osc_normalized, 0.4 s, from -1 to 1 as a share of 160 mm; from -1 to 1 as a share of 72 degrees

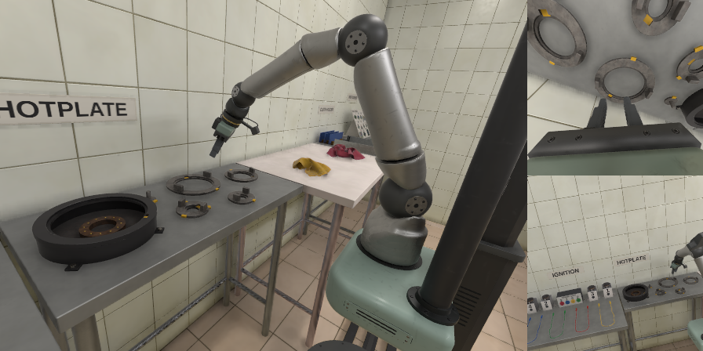R 629 90 995, 42 11 -90, -49 86 -12, 30. Base. Camera 19 676 1213, 53 -78 -33, -81 -58 10

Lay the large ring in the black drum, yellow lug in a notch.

[0.397, -0.177, -0.305, 0.094, 0.004, -0.186, 0.45, 0.000, 0.000, 0.000]
